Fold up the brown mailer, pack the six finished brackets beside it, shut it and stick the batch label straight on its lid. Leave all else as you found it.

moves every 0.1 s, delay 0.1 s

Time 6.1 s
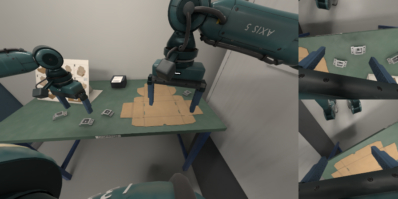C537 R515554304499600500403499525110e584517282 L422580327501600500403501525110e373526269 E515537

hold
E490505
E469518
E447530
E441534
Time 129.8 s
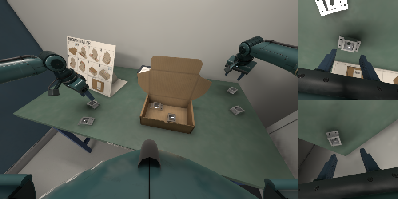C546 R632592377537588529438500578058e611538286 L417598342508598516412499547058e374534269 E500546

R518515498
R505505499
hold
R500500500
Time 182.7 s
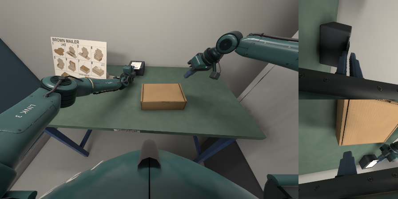C546 R547577360464586537411481459000e614529282 L470596418520508598501400507000e427555306 E500546

hold
L499499500
L499493500
L499485498
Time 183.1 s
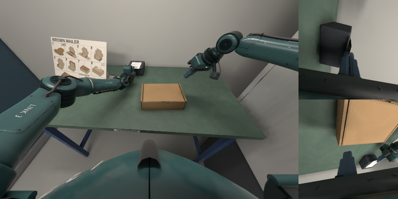C546 R547577360464586537411481459000e614529282 L470596417520508598501400507000e426554306 E500546

L499479494
L500476491e486478500
L500475490e485476498
L499477490e486478497
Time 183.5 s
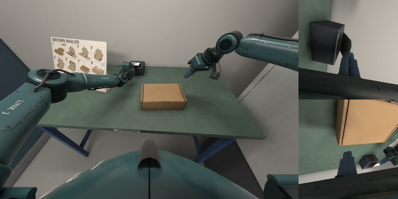C546 R547577360464586537411481459000e614529282 L470586415520507598501400507000e420545306 E500546

L500486493
hold
hold
hold
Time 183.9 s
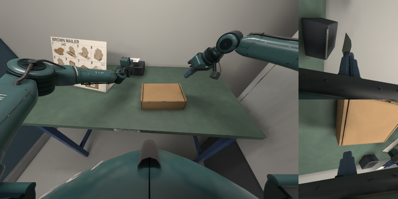C546 R547577360464586537411481459000e614529282 L470581412520507598501400507000e418542305 E500546

L500500500
hold
L505498494
L513494483
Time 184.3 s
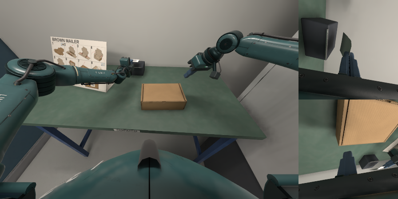C546 R547577360464586537411481459000e614529282 L470581412520507598501400507000e418541305 E500546

L520489473499498500500
L525488467498498501500e500479499
L528488464498498501500e502480499
L529490463498498500500e507485501
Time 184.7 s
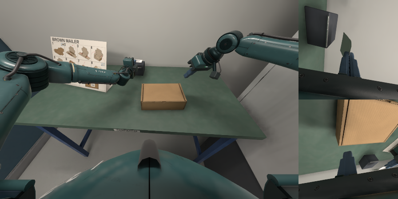C546 R547577360464586537411481459000e614529282 L481576398518509598502400509000e417534305 E500546

L529494463498498500500e510489502
L528497462499498500500e513493503
L529501462499498500500
L529502462498498501500
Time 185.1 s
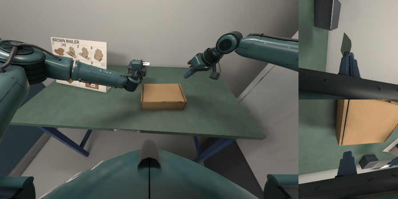C546 R547577360464586537411481459000e614529282 L492574383515511598501401511000e422531306 E500546

L529503462498498501500
L528503462499498500500e525502505
L528503462499498500500e527500504
L529503462498498500500
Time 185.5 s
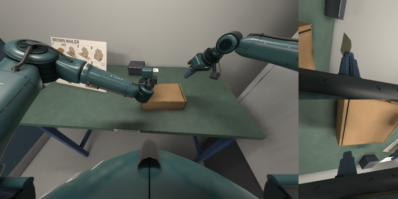C546 R547577360464586537411481459000e614530282 L504575366512514598502401514000e432531308 E500546

L529503462498498500500
L528502462499498500500
L526508465499498500500e534508500
Re500496500 L523518470e532514498
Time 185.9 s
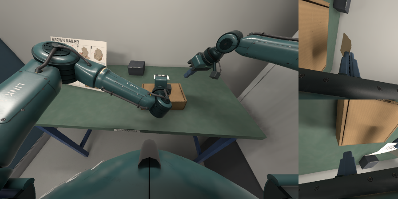C546 R547577360464586537411481459000e614529282 L516576349509516598501401516000e446534308 E500546

L516526481499499501500e524520499
Re500498500 L507533494e515522499
L501533501e507519499
L500526503
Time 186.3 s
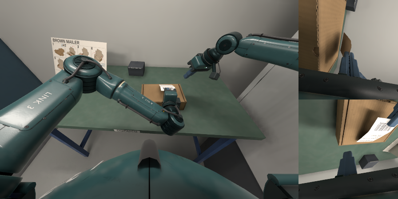C546 R547577360464586537411481459000e614529282 L522588342508518598502402517000e454544308 E500546

L500515502
hold
hold
hold
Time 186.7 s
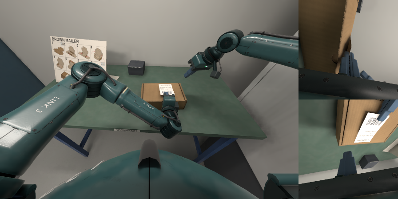C546 R547576360464586537411481459000e614528282 L522593343508517598502402517000e455545308 E500546

R480508506
R461515512
R455519515e470501529
R459519513e470501526
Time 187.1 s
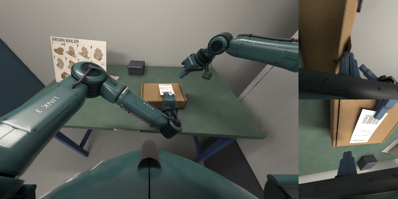C546 R534582365464586537411481459000e605529290 L522593343508518598502402518000e455545307 E500546

R470524509e476504519
R483528505e485510512 L500501500
R494524502
R499518500
